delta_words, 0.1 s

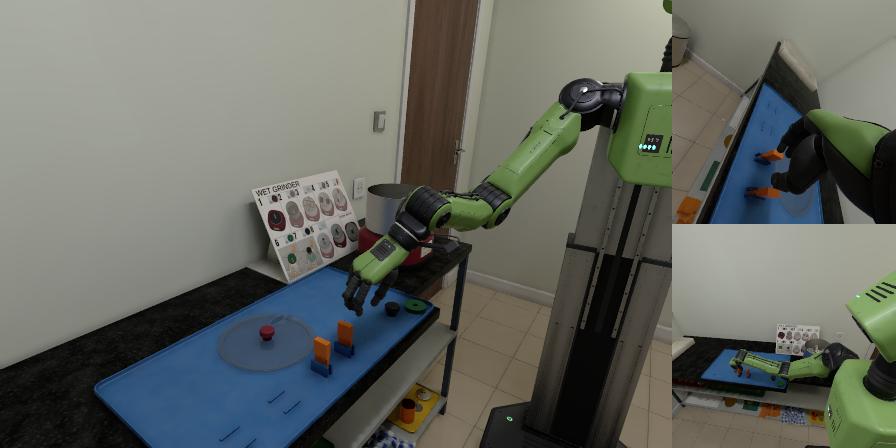R 71 406 701, -18 96 22, -80 -1 -60, 31, tips 15 24 124, 23 69 125, 6 70 125, -10 40 66. Base. Camera 569, 1 33 95, 100 -3 0

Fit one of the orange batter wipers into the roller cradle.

R right 2 up 3 away 4 tipaway 0 open 1t500500500i500500500m500500500r500500499 B535501531
